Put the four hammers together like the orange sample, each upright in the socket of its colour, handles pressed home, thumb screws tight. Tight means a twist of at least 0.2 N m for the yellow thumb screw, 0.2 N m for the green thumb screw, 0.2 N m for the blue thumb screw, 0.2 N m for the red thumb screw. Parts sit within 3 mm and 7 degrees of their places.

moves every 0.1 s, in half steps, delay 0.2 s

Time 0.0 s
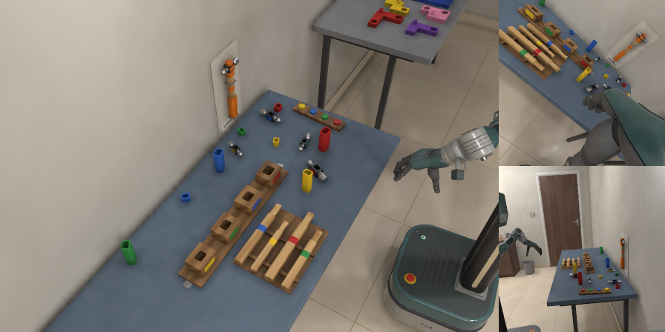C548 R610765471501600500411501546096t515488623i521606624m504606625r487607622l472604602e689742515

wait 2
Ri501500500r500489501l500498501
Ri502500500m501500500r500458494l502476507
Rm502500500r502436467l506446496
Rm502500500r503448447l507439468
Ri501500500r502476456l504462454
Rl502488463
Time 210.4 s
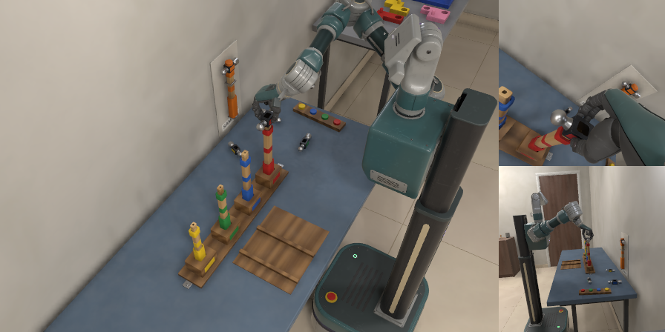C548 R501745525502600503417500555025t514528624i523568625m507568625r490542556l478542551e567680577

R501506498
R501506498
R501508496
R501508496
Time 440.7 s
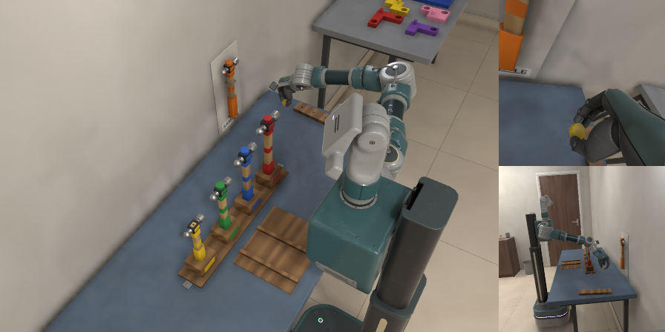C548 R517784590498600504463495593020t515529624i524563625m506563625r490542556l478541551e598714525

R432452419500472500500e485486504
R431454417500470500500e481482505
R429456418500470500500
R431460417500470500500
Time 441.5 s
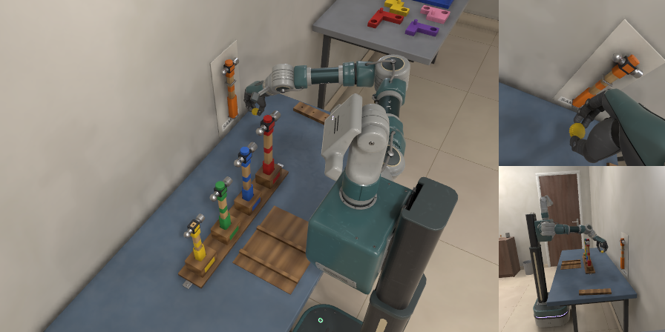C548 R488766556497600504428495569020t515529624i524563625m506563625r490542556l478541551e589708527

R437472408500470500500e454478507
R439474407500468500500e454478505
R442476404500468500500e447480502
R445478401500470500500e451478501
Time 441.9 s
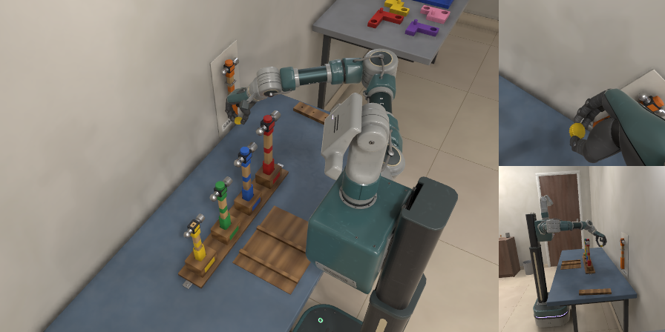C548 R474760537497600502414496552020t515529624i524563625m506563625r490542556l478541551e578703529

R449480398500470500500
R452482395500470500500
R458486393500470500500
R464486392500470500500
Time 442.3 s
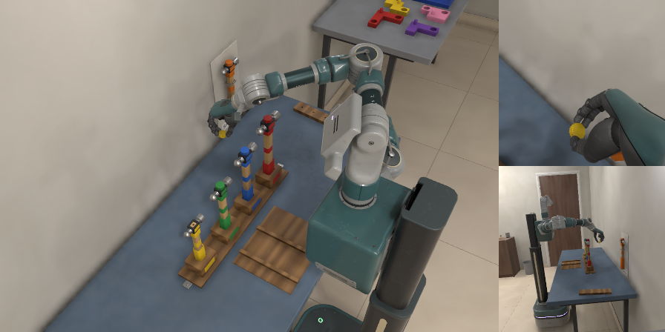C548 R463755517496600502405496531020t515529624i524563625m506563625r490542556l478541551e567699528

R468488391500472500500e443482491
R471490388500472500500e440482487
R473492387500472500500e440486486
R477494386498472501500e439488484
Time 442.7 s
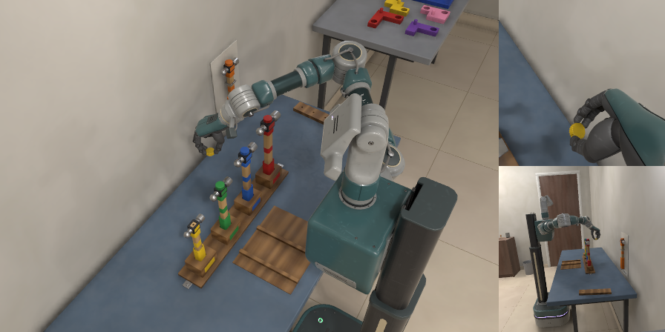C548 R455753494496600501401496510020t515529624i524563625m506563625r490542556l478541551e554695526

R479496387498472501500e438486480
R483496386500474500500
R484498384500474500500
R487502385500474500500
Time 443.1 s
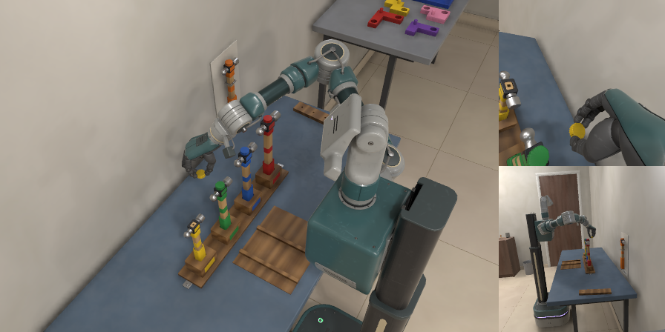C548 R450752471496600500401496490020t515529624i524563625m506563625r490542556l478541551e540692522

R488504389501476502500
R492508405501480502500
R496512424498486501500
R498516455498492501500
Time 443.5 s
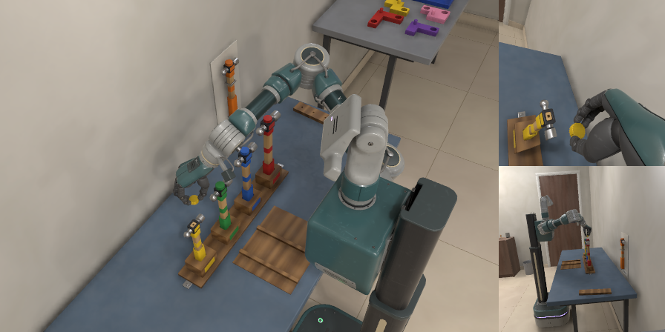C548 R447752447496600500404496472020t515529624i524563625m506563625r490542556l478541551e526691515

R499518482500496500500
R500514494
hold
hold
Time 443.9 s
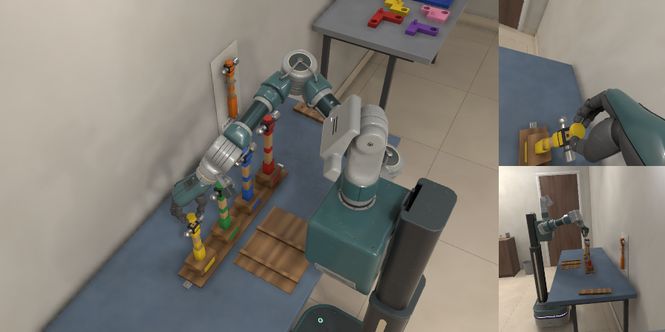C548 R447756440496600499406496467020t515529624i524563625m506563625r490542556l478541551e522693513

R501498498
hold
hold
R502500499
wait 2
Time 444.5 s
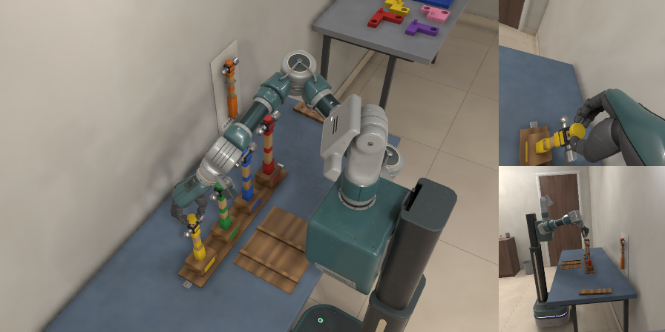C548 R447756440496600499406496467020t515529624i524563625m506563625r490542556l478541551e522693513

R499500498t500510497r500501500
hold
hold
R501502498
R501504496
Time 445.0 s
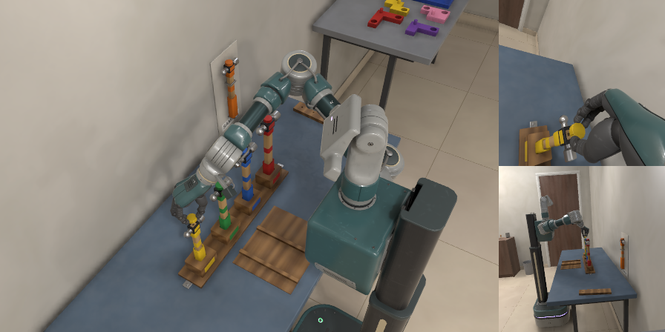C548 R447756440496600499406496467020t515529624i524563625m506563625r490543556l478541551e522693513

R501506496
R501508496
R501508498499500498500
R501506498
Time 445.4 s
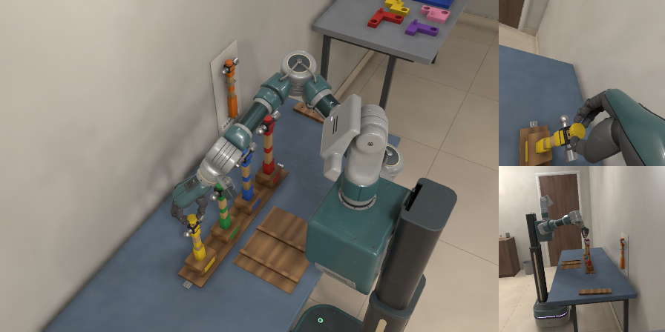C548 R447757440496600499406496467020t515529624i524563625m506563625r490543556l478541551e522694513

R501506498
R501506496e500496500
R501506496
R501504498
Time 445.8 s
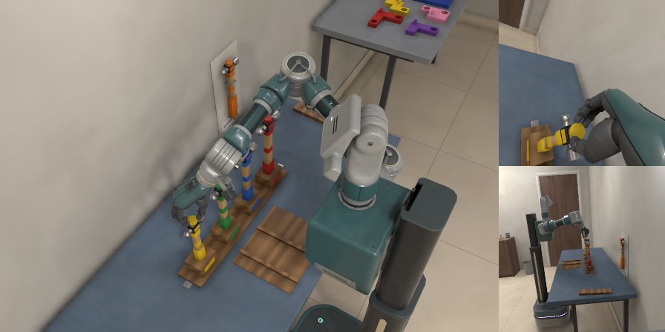C548 R447758440497600498406497467020t515529624i524563625m506563625r490543556l478541551e522694513

R501506498
R499506498
R499506498
R501506498
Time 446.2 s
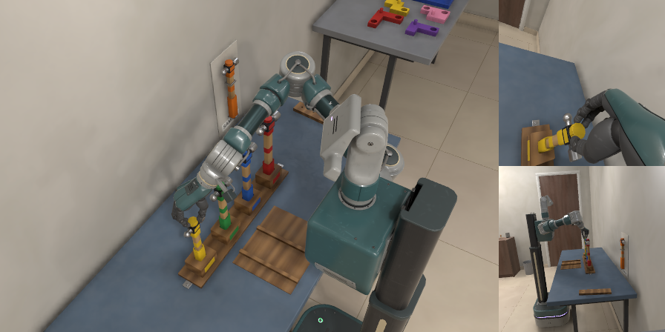C548 R447760440497600498406497467020t515529624i524563625m506563625r490543556l478541551e521694513

R501508498
R501510498
R501510498
R501498498
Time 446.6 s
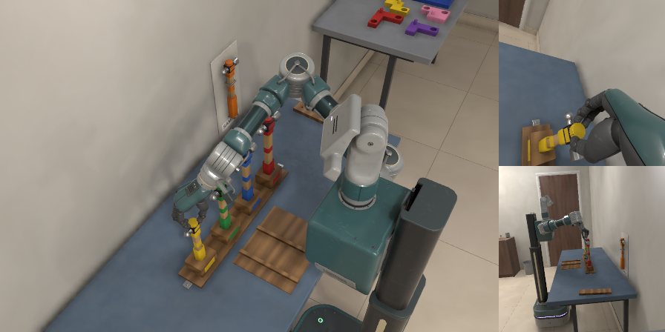C548 R447761440497600498406496467020t515529624i524562625m506563625r490543556l478541551e521695513

hold
R499500498
hold
hold
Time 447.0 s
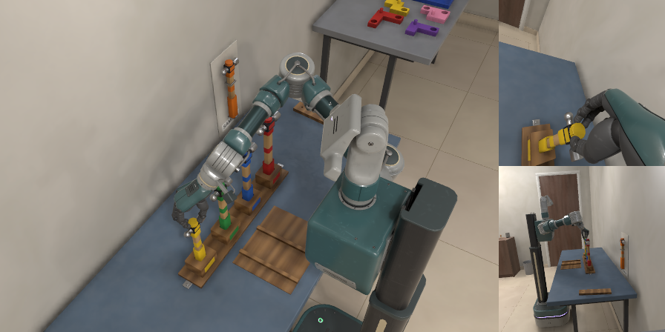C548 R447761440497600498406497467020t515529624i524562625m506563625r490543556l478541551e521695513

hold
R501500498500522500500t501511498i499494498
R501500498500550500500
R501500496500580500500
R500502494500600500500t501512497
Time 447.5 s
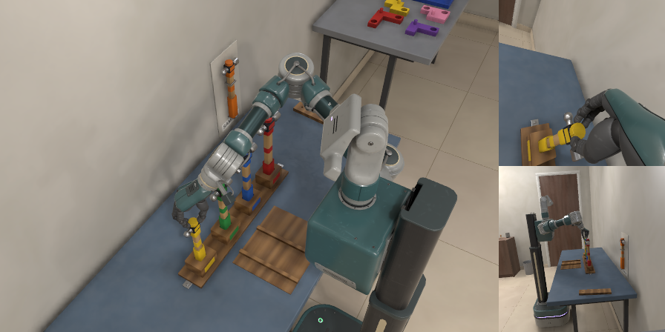C548 R447761440497600499401497483019t515528624i524562625m506563625r490543556l478541551e519695511

R500502494500610500500
R499500496500614500500
R499500498500614500500
R501502498502614499500e436502410
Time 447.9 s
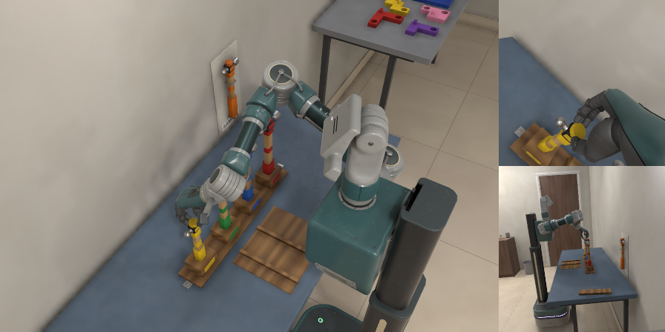C548 R447761440497600501417497556019t514529624i524562625m506563625r490543556l478541551e505693498

R503502497502614499500
R503500495500614500500
R501502498499614498500
R501502498499614498500e473508441
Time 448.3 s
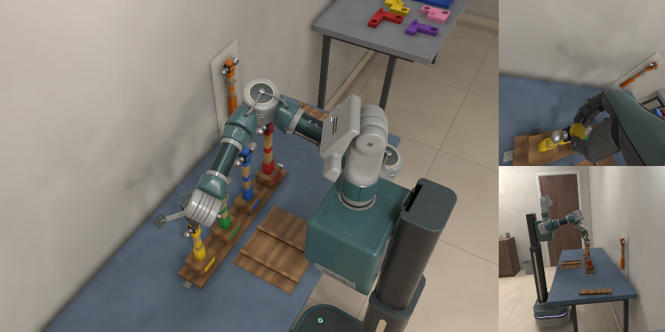C548 R447761440499600503495497600019t514529624i524562625m506564625r490543556l478541551e494695481

R501502498500612500500t503512497e482486443
R501502498499612502500e487484454
R501500498498612501500e492498471
R500500500498614501500
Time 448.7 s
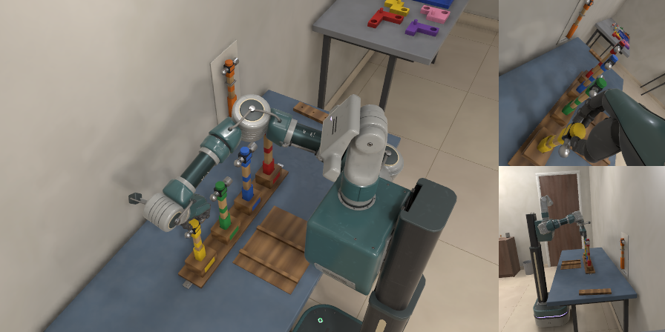C548 R447761440502600503562496578019t515529624i524562625m506564625r490543556l478541551e489695470

R500502500498614501500
R502502501498612501500e505538540
R502500501499612502500
R502500501501612502500
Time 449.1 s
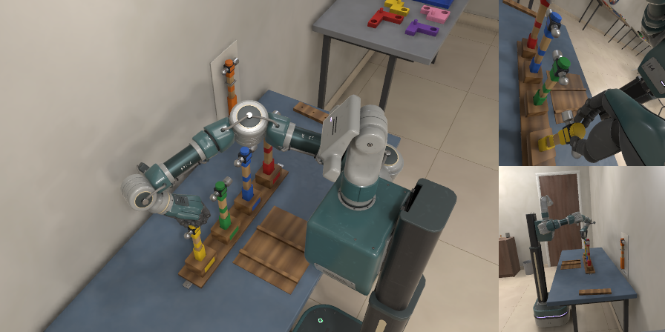C548 R447761439504600500600496508019t515529624i524562625m506563625r490543556l478541551e489700472

R502500499498614501500
R502500499498614501500
R502500499499612502500
R502500499499608502500
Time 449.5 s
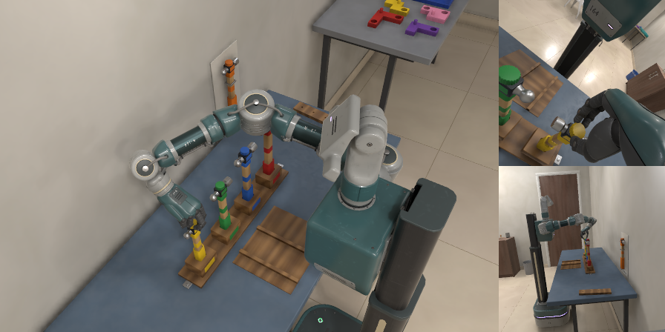C548 R447761439503600498573496432019t515529624i524562625m506563625r490543556l478541551e496701488

R504500499499584502500
R503500497499556502500
R501500496499540502500
R501500498500536500500
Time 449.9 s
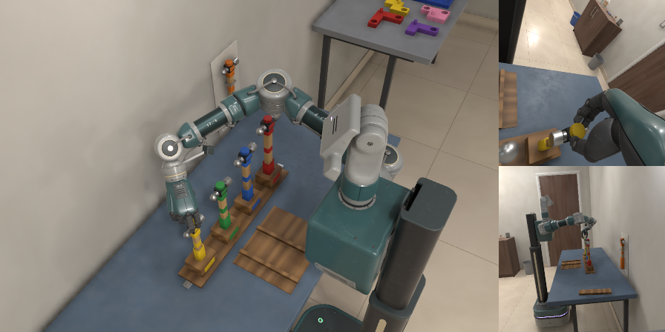C548 R447761440501600497517497402019t515529624i524562625m506563625r490543556l478541551e508698502

R501500498500536500500
R501500498501542502500
R501500498501568502500e539446514
R501500498501592502500
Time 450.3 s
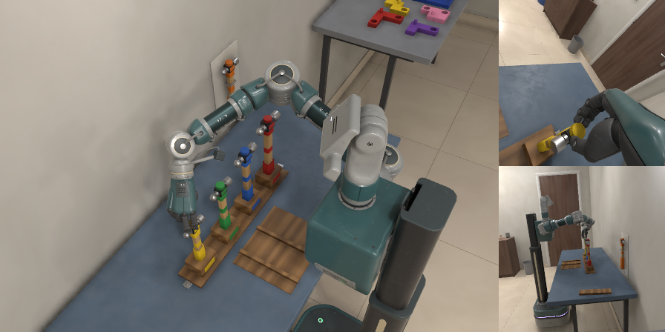C548 R447761440500600497493497400019t515529624i524562625m506563625r490543556l478541551e513694506

R501500498498586501500
R501500496498564501500t502509498i499495499m500495499
R499498496498528501500t501503500i500498500m500498500
R501498498501496502500t500499500i500501500m500501500
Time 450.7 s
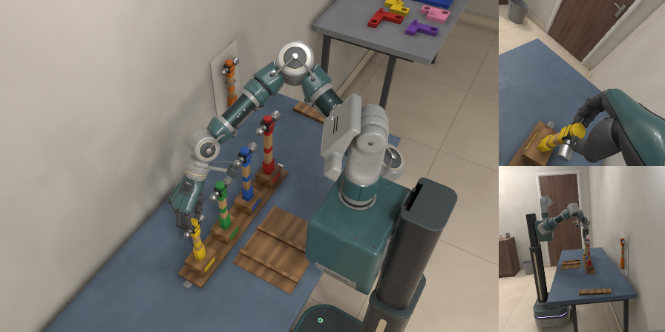C548 R447761440498600497440497420020t515529624i524562625m506563625r490543556l478541551e520675502

R500500500501470502500t500499500i500502500
R500500500500450500500t500499500i500502500m500502500
R499500498500426500500t500498500i500502500m500503500
R499500498502406499500t500494500i500506500m500507500r500499501l500499501
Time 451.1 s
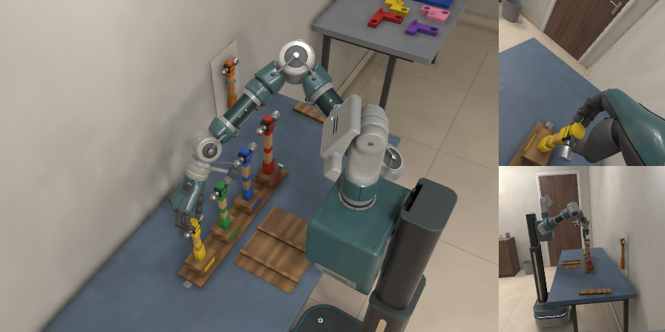C548 R447761440498600497454496411023t515527624i524564626m506565626r490543556l478541551e519682506

R499500496502394499500t500494500i500507500r500500503l501498503
R500500494499392498500t500496500r500499504l500498505
R500500494499392498500t500499500r500499503
R501498496502392499500r500497504l500500502
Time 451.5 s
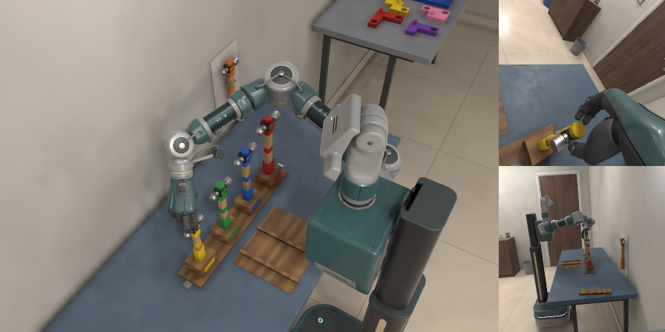C548 R447761440501600496524496403036t515521625i524571626m506572626r490542559l479539554e507699502

R501498496504392499500r500498504l500501503
R501500496504392499500e442536412
R501500496504392499500r500500502l501500502
R501500498504392499500r500500502l501500501e465496420
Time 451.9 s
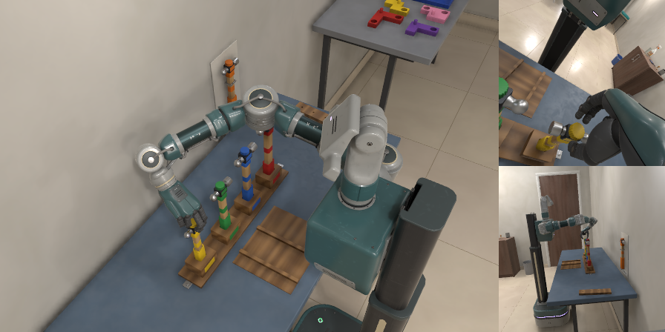C548 R447761440503600497586496449036t515521625i524572626m506572626r490540564l478540557e494705485

R501498496504392501500e476452422
R501498498504392501500l500500501e488436433
R502498499502392501500
R502500499502392499500l500499501
